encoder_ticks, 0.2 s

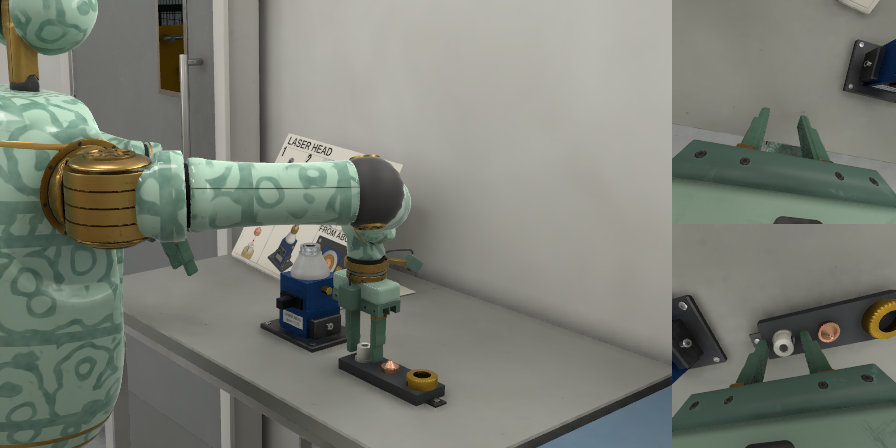R joints 97 27 -113 82 -109 79 -148, 533 -159 36, 0 0 -100, 0 -100 0, 45. L joints 91 58 -98 133 85 -93 108, 427 221 104, 37 0 -93, 0 -100 0, 40. Torso joints 336. Base. Camera -434 -1250 626, 62 74 -25, 77 -64 1
3152,2354,763,2982,807,2952,362,45,3080,2704,934,3557,3016,985,3274,40,336,0,0,2048

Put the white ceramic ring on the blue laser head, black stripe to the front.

3153,2355,763,2983,807,2953,362,19,3080,2703,933,3556,3016,984,3275,40,336,0,0,2048
